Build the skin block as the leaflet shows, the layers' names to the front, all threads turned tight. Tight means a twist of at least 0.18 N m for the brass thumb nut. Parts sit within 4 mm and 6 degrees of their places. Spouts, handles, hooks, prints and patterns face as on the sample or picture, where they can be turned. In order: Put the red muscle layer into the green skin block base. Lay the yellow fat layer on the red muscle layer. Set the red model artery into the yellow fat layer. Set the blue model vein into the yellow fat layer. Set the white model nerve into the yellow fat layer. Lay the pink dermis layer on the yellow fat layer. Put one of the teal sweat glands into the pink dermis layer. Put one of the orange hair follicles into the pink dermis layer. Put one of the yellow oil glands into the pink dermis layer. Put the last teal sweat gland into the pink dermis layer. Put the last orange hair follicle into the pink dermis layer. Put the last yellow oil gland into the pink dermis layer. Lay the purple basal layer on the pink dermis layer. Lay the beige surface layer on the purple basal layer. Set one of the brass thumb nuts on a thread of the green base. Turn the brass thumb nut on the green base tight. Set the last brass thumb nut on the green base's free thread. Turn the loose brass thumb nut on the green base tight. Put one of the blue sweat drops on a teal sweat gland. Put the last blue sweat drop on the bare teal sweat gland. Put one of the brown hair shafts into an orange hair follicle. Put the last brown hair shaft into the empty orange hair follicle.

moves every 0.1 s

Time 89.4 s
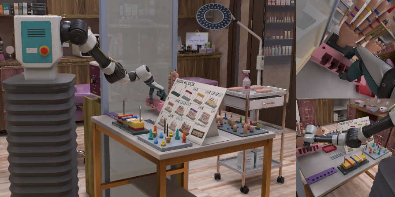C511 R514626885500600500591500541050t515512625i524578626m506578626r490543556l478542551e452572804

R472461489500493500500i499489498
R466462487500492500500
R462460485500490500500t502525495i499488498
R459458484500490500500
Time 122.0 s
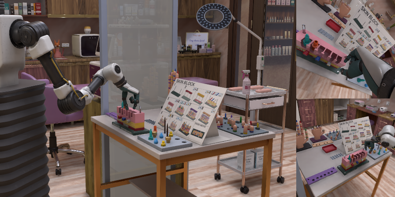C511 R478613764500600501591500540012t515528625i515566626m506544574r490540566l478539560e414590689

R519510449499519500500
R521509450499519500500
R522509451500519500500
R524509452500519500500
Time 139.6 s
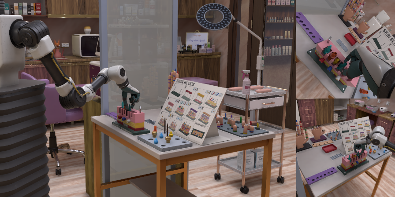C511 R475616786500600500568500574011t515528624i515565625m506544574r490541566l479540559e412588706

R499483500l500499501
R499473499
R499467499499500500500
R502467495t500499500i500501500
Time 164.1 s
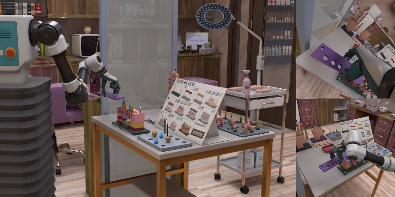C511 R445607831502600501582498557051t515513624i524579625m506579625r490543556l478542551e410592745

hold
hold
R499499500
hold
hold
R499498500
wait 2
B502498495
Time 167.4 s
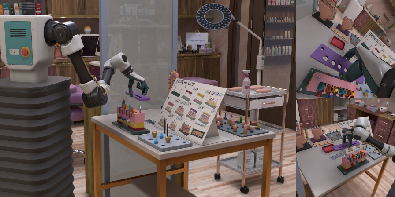C511 R484604806502600500592498539051t514513624i524579625m507579625r490543556l478542551e434593730

R475507459500492500500
R479506466500493500500
R483504475500495500500
R491501488
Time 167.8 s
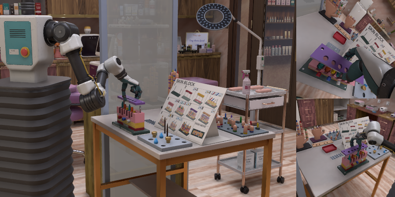C511 R476606793502600501588498547051t514513624i524579625m507579625r490543556l478542551e434592709

R496500496t502517498m499491498
hold
hold
hold
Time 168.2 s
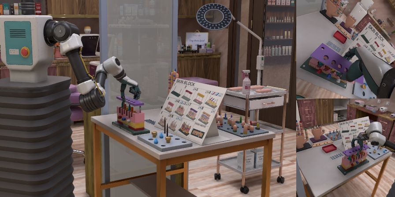C511 R475607791502600501588498548051t515513624i524579625m506579625r490543556l478542551e434591707

Rt501518498
hold
R499499502
hold
hold
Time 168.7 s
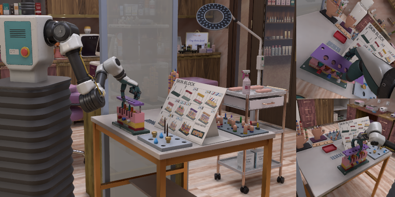C511 R475607791502600501588498548051t515513624i524579625m506579625r490543556l478542551e434592708

hold
R500501501499499500500
R500504501498499500500
R500506501
R499506501
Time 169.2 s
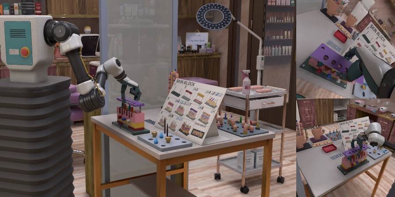C511 R475609791502600499587499549051t515513624i524579625m506579625r490543556l478542551e433592708

R499504501
hold
hold
hold
R499507500
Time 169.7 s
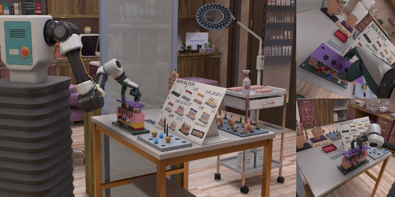C511 R476610791502600499587499549051t515513624i524579625m506579625r490543556l478542551e433592708

R499515500
R498519500
R498515501t500514498i499494499m500493498
R499510501t500505500i500498500m500498500
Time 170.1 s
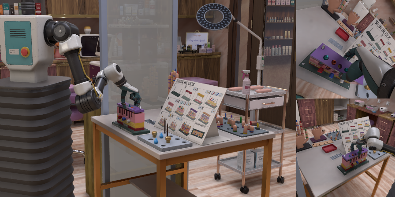C511 R475617791502600499587499549051t515513624i523579625m506579625r490543556l478542551e429593707

R499504501t500499500i500501500m500501500
Rt500497500i500503500m500503500
Rt500495500i500505500m500505500
Rt500493500i500508500m500508500r500498504l501498502
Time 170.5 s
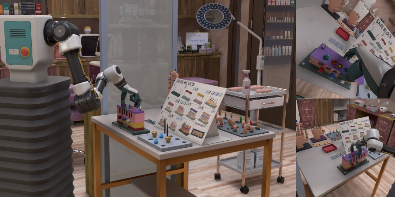C511 R475618791502600499587499549057t515509624i523582625m506582625r490543556l478542551e428593706

Rt500496500i500506500m500506500r500499504l500499503
Rt500499500i500503500m500503500r500498507l500498506
R499494501l500500504
R499485501r499500504l500500502
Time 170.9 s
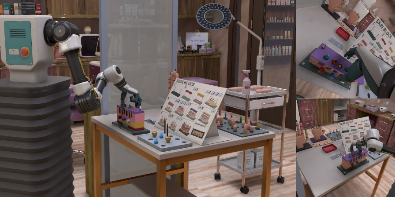C511 R475618791502600499587499549067t515506624i524588625m506588625r490541563l478540556e429593707

R501477502t500504500i500499500m500498500r500500503l501499503
R503471503500501499500t501510500i500495500m500495499r500500501l501499501
R509477505500503500500t500504500i500498500m500498500r500499502l501499502
R516488509500504500500t500498500
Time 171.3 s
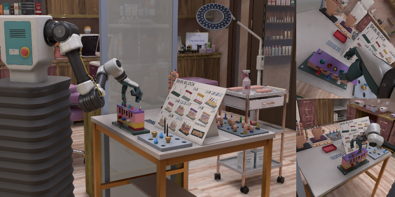C511 R477608792502600499588499547057t515512624i524584625m506584625r490540565l479539558e434592709

R524502512500505500500r500500501
R529511515500507500500m500501500
R529515515500507500500t500499500
R523513513501506500500
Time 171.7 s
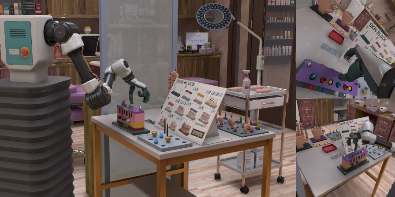C511 R488612797501600499592499540062t515508624i524585625m506586625r490540566l479539559e440590715

R515508508501504499500
hold
hold
R498499500
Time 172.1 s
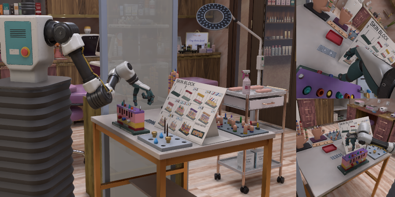C511 R492614799502600500593498536062t515508624i524585625m506586625r490540566l479539559e441590718

hold
hold
B505498502
B514496505
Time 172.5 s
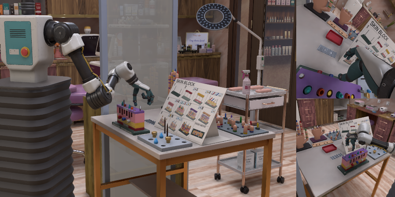C511 R492614799502600500593498537062t515508624i524585625m506586625r490540566l479539559e441590718

B524494509
B533491513
B540489516
B545488518
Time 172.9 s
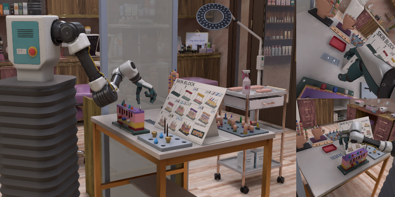C511 R497614815502600500592498540062t515508624i524585625m506586625r490540566l479539559e449590733

B548488519
B548487519
B546488518
B541489516
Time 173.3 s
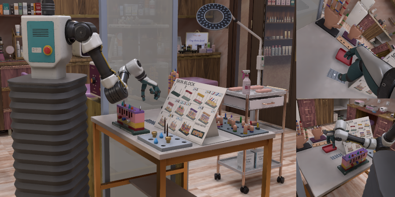C511 R503614840502600500589498545062t515508624i524585625m506586625r490540566l479539559e459590754

B535491513
R498497498 B527493511
B517495507
hold
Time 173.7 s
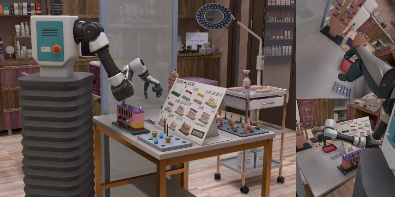C511 R507614855502600500588498548062t515508624i524585625m506586625r490540566l479539559e465590767

hold
hold
hold
hold
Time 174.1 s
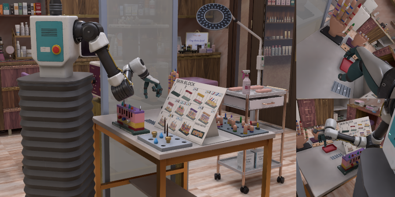C511 R506614854502600500588498548062t515508624i524585625m506586625r490540566l479539559e466590767

hold
hold
hold
hold
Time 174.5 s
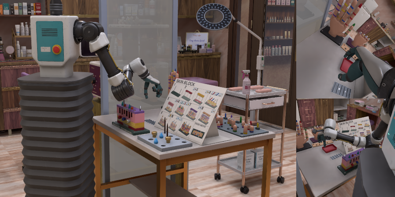C511 R507614855502600500588498548062t515508624i524585625m506586625r490540566l479539559e466590768

hold
R510503500500501500500
R523508501500502500500
R538515502500503500500
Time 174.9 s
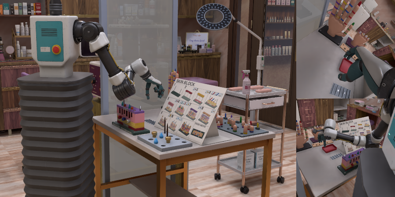C511 R509615854502600500588498547062t515508624i524585625m506586625r490540566l479539559e469588767

R547518503501503500500
R553520503501503500500
R554520502501504500500
R554520502500504499500
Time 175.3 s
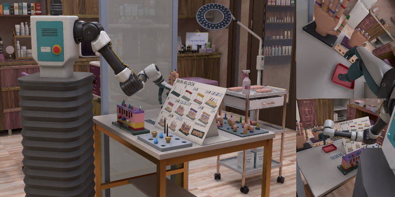C511 R531624855501600500591499542062t515508624i524585625m506586625r490540566l479539559e478582770

R554520503500504499500
R553520503501504499500
R550519502501504499500
R541515501501503499500
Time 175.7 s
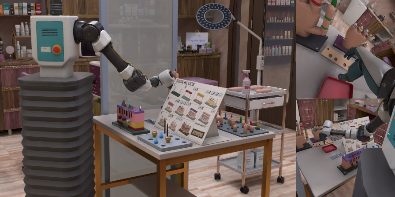C511 R553633856501600501593499537062t515508624i524585625m506586625r490540566l479539559e481579781

R529510502500502499500
R515505501
hold
hold
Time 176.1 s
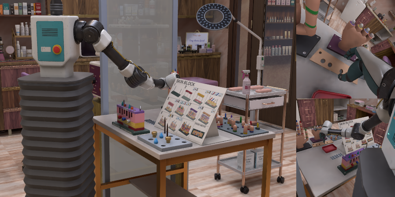C511 R561636857501600500593499536062t515508624i524585625m506586625r490540566l479539559e482576789

hold
hold
hold
R498498499
hold
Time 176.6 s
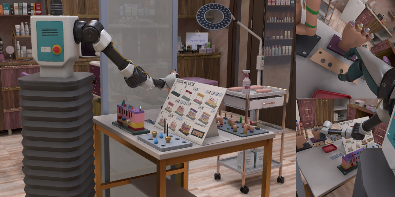C511 R561636857502600500593498536062t515508624i524585625m506586625r490540566l479539559e482576789

hold
hold
R498508500
R498518500
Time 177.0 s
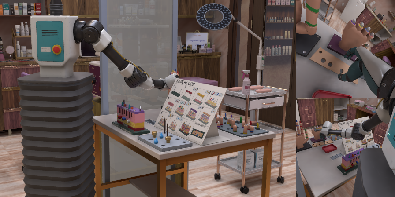C511 R561637856502600501593498536062t515508624i524585625m506586625r490540566l479539559e481576789

R498521500
R499515500
R498508499
R498502499
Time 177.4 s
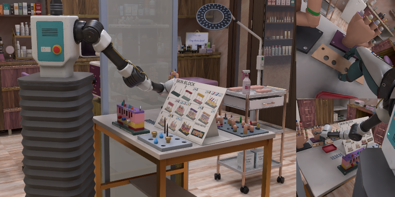C511 R561645857502600500593498536063t515508624i524585625m506586625r490540566l479539559e479576794

hold
Rt500505500i500495500m500495500
hold
Ri500495500m500495500
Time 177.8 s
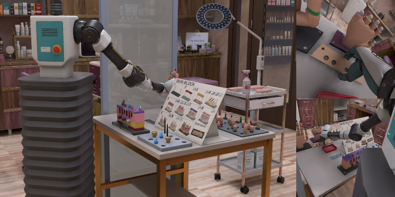C511 R561645857502600500593498536057t515510624i524582625m506582625r490540566l479539559e479576794

Rt500505500i500495500m500495500
hold
Rt500501500i500499500m500499500
Rt500510499i500497499m500497499r500500499l500501499
Rt501518498i499493499m500493498r500500497l500500498
Rt501524497i499490499m500491498l501500497
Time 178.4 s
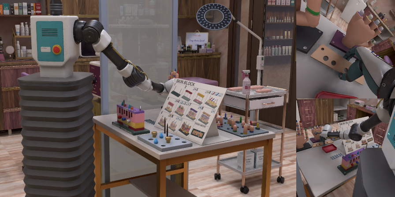C511 R561645857502600500593498536051t515512624i523578625m506579625r490540564l479539558e479576794

Rt501522497r500500497l501500497
Rt501523496i499488498m499489497r500500497
Rr500500497l500500498
Rm500489498r500500497l500500498
Rt501521497i499489499r500500497l500500498
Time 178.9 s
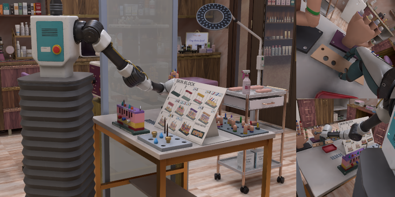C511 R561645857502600500593498536051t515512624i523578625m506578625r490540560l479539554e479576794

Ri500490499m500490498l500501498
R499497499t501520497m500491498r500501498l500501498
R499488499501500500500t501519498i499491499
R498478499t501518498m499492498r499501498l500501499
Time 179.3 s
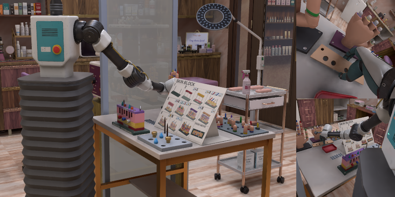C511 R561643856502600501593498536051t515512624i524578625m507578625r491541558l479540552e480576793

R492470497500498500500t501517498i499492499m499492498
R483469493500496500500r499501499l500501499
R472469489500494500500r500502499
R463471486500493500500
